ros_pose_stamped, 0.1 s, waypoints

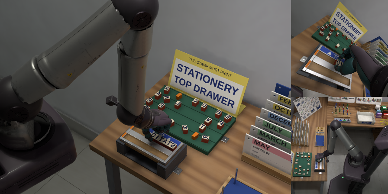R 435 -39 63, 2 1 -100, 98 20 2, 8, tips 16 32 124, 16 63 125, 7 45 63, -10 43 56, -22 42 51. Base. Camera -167 -778 1087, 46 59 -67, 77 -63 -3
pose: {position: {x: 0.4351, y: -0.0387, z: 0.0634}, orientation: {x: 0.631, y: 0.776, z: 0.010, w: 0.005}}
gripper: {position: 0.0075}
thumb: {thumb_x: 0.0162, thumb_y: 0.0315, thumb_z: 0.1242}
index: {index_x: 0.0161, index_y: 0.0630, index_z: 0.1254}
middle: {middle_x: 0.0069, middle_y: 0.0451, middle_z: 0.0628}
ring: {ring_x: -0.0104, ring_y: 0.0431, ring_z: 0.0557}
little: {little_x: -0.0219, little_y: 0.0419, little_z: 0.0508}
base: {forward: 0.0000, left: 0.0000, turn_left: 0.000}

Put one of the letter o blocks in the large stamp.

pose: {position: {x: 0.4352, y: -0.0386, z: 0.0637}, orientation: {x: 0.630, y: 0.777, z: 0.009, w: 0.005}}
gripper: {position: 0.0000}
thumb: {thumb_x: 0.0177, thumb_y: 0.0436, thumb_z: 0.1207}
index: {index_x: 0.0177, index_y: 0.0503, index_z: 0.1217}
middle: {middle_x: 0.0069, middle_y: 0.0444, middle_z: 0.0626}
ring: {ring_x: -0.0106, ring_y: 0.0434, ring_z: 0.0554}
little: {little_x: -0.0213, little_y: 0.0413, little_z: 0.0509}
base: {forward: 0.0000, left: 0.0006, turn_left: 0.000}
